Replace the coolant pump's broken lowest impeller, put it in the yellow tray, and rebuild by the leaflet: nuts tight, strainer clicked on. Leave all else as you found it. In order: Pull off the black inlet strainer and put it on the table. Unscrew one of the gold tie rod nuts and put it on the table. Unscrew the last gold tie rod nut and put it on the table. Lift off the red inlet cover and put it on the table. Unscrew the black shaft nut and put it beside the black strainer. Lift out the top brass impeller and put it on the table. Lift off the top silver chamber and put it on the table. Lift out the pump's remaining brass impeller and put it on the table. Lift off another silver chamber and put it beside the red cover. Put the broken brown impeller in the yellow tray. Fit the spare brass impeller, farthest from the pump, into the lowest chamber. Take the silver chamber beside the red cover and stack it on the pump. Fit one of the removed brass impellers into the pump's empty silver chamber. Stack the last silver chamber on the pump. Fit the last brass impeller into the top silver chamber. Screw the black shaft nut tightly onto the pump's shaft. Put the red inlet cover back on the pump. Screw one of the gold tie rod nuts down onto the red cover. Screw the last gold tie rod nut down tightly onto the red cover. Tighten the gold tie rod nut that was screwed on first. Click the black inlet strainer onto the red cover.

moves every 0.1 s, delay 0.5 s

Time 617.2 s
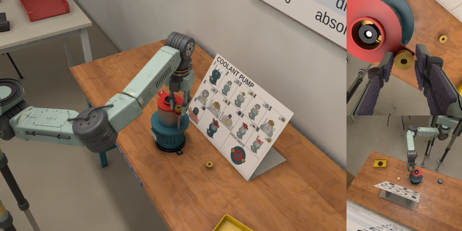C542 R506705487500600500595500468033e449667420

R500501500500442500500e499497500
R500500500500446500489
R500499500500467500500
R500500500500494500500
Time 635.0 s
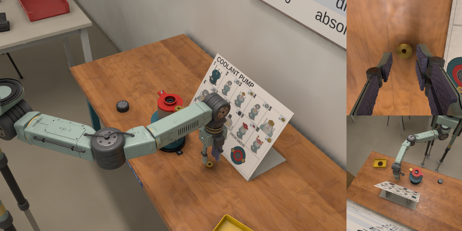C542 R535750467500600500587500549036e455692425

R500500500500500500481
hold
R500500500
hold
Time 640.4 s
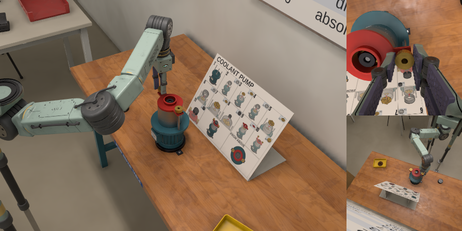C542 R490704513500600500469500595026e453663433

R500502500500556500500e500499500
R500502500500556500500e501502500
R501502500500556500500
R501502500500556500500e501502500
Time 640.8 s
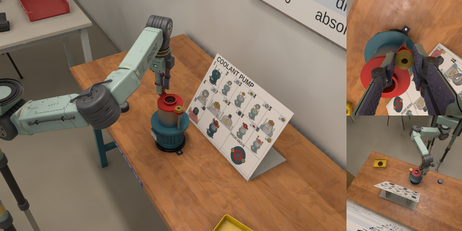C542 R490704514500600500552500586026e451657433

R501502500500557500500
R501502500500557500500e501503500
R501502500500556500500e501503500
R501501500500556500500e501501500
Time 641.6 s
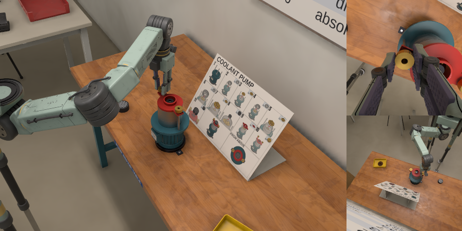C542 R490704514500600500577500436026e451657434

R500500500500557500500e501501501
R500500500500556500500e501503500
R500499499500556500500e500499500
R500498499500555500500e500500500
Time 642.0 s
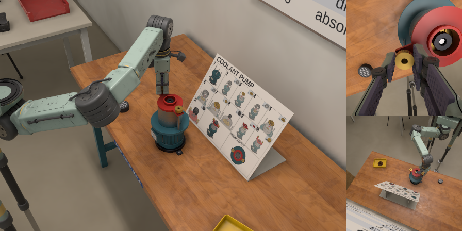C542 R490704514500600500503500400026e450656433

R500497500500553500500
R500497500500533500500
R500497500500511500500
R500497500500502500500
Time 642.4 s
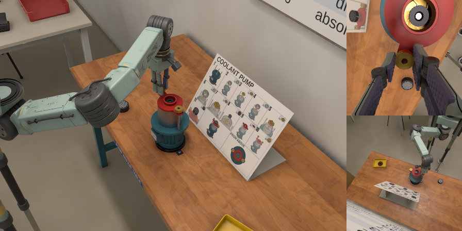C542 R490704514500600500426500433026e450657433

hold
hold
R500499500
hold
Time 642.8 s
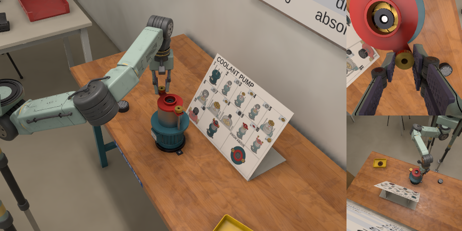C542 R490704513500600500400500496026e450655433

hold
hold
R500500500
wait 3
R500499500500500500510
R500499500500499500507
R500498500500494500500
R500499500500474500500
R500500500500453500500
R500500500500444500500
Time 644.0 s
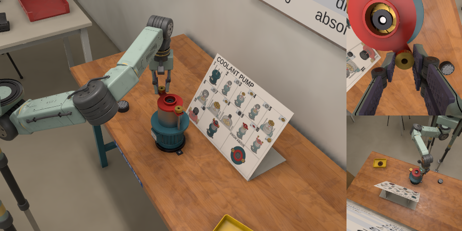C542 R490704513500600500400500498026e450655433

R500500500500441500500
R500501500500442500500
R500501500500442500500
R500501500500442500500
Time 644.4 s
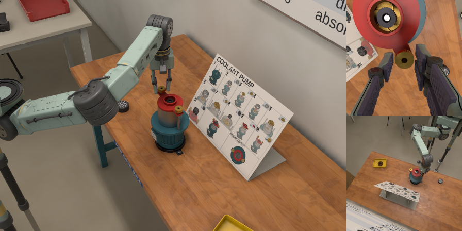C542 R490704513500600500402500479033e450656433

R500500500500442500500
R500500500500441500500e501502501
R500501501500442500500
R500501500500442500500e500500500
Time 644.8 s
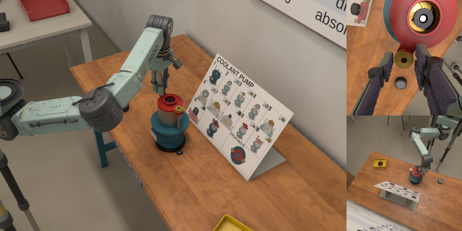C542 R490704513500600500453500412033e453662433

R500501500500442500500e499497500
R500500500500442500500
R500500500500441500500e500500500
R500501500500442500500e499496500
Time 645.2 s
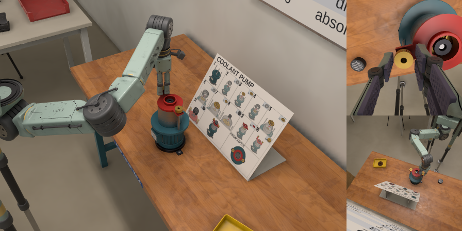C542 R490704513500600500540500408033e454666434

R499500500500442500500
R500500500500442500500e500500500
R500501500500441500500e499497499
R500500500500442500500
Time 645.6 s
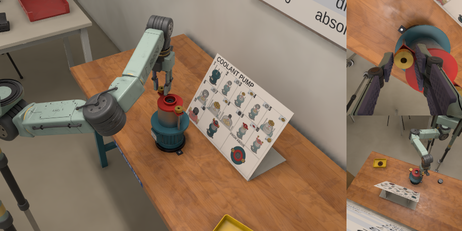C542 R490704514500600500596500474033e454666434

R500500500500443500500e499499499
R500501500500442500500e499497500
R500500500500446500489
R500500501500466500500
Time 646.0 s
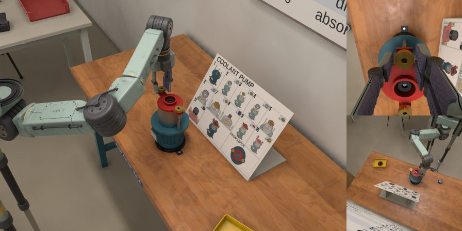C542 R490704514500600500581500559033e454666434

R500500500500494501500
R500499500500525500500
R500499500500548500500
R500499500500556500500
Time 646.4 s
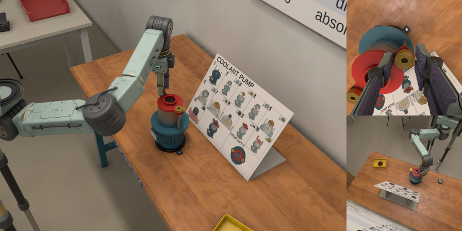C542 R490704513500600500506500600033e454666433

R500499500500558500500
R500499500500558500500
R500499500499559500500
R500499500500559500500
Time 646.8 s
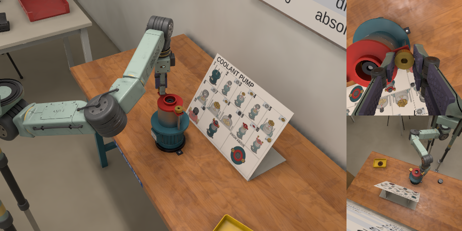C542 R490705514500600500493500600027e454666434

R500499500500559500500e496490501
R500499500500558500500e498496501
R500499500500558500500e501501501
R500499500500559500500e501501501
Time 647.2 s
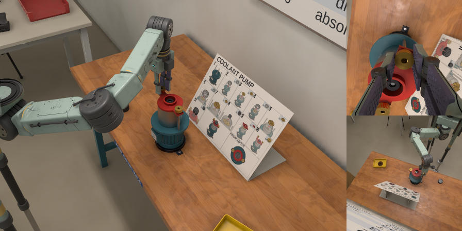C542 R490705513500600500572500570026e452661433

R500499500500558500500e499497501
R500499500500559500500e500500500
R500499500500558500500
R500499500500558500500e501501501
